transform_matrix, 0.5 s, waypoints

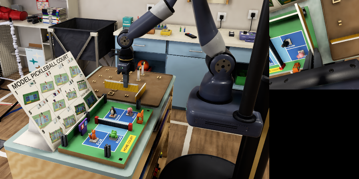R 469 81 140, 0 -1 -100, 1 -100 1, 3. Base. Camera 120 1118 656, 25 -86 -44, -96 -29 1
matrix: 1.000 0.005 -0.001 0.469 0.005 -1.000 -0.005 0.081 -0.001 0.005 -1.000 0.140; gripper: 0.003
base: 0.000 0.000 0.000

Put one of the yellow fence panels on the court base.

matrix: 0.999 -0.037 0.000 0.467 -0.037 -0.999 -0.006 0.090 0.001 0.006 -1.000 0.115; gripper: 0.000
